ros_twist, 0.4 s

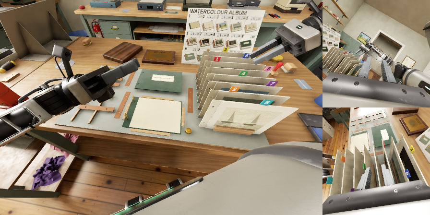R 359 -469 225, 32 63 -71, 89 -46 0, 30. L 349 -45 290, -13 -93 33, -88 26 39, 30. Base. Head -20 52. Camera 111 -26 434, 58 -21 -79, -34 -94 0

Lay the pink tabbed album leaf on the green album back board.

right_twist: {linear: {x: 0.000, y: 0.000, z: 0.000}, angular: {x: 0.00, y: 0.00, z: 0.00}}
right_gripper: {position: 0.030}
left_twist: {linear: {x: 0.035, y: -0.006, z: -0.036}, angular: {x: -0.03, y: 0.66, z: 0.28}}
left_gripper: {position: 0.030}
cmd_vel: {linear: {x: 0.000, y: 0.000}, angular: {z: 0.000}}
head: {pan: 0.00, tilt: 0.00}
